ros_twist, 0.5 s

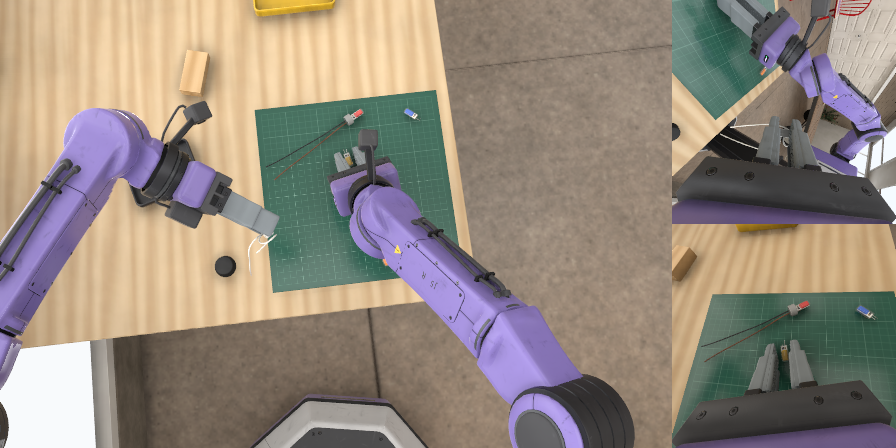R 697 40 18, 59 25 -77, 39 -92 0, 19. L 562 146 194, -30 -81 -50, -17 -47 87, 16. Camera 439 46 997, 16 1 -99, 7 -100 0

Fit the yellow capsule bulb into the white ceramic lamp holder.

right_twist: {linear: {x: -0.004, y: 0.000, z: 0.050}, angular: {x: 0.00, y: -0.04, z: 0.02}}
right_gripper: {position: 0.000}
left_twist: {linear: {x: 0.000, y: 0.000, z: 0.000}, angular: {x: 0.00, y: 0.00, z: 0.00}}
left_gripper: {position: 0.000}
